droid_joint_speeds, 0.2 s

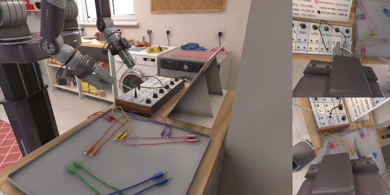R joints 16 37 30 135 -34 -60 -57, 377 -168 1033, 60 34 -72, 78 -46 44, 80. L joints -23 27 31 120 -5 -38 0, 439 18 1059, 58 -29 -76, -45 -89 0, 10. Torso joints 880. Base. Camera 655 -826 1286, -16 89 -42, 99 16 -3

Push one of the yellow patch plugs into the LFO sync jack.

[-0.53, -0.34, -0.42, -0.09, 1.31, 1.50, -0.49, 0.15, 0.21, 0.29, 0.07, -0.25, 0.04, -0.13, -0.04, 1.00, 0.000, 0.000, 0.000, 0.00]
